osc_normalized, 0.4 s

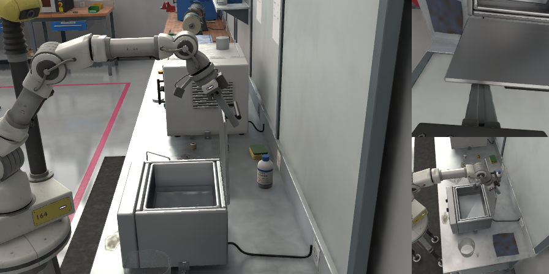R 506 466 443, 33 38 -86, -75 66 0, 0. Camera 1312 -371 895, -68 62 -39, 68 73 -2

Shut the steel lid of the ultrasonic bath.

[-0.301, -0.341, -0.096, -0.062, 0.052, 0.001, 1.00]
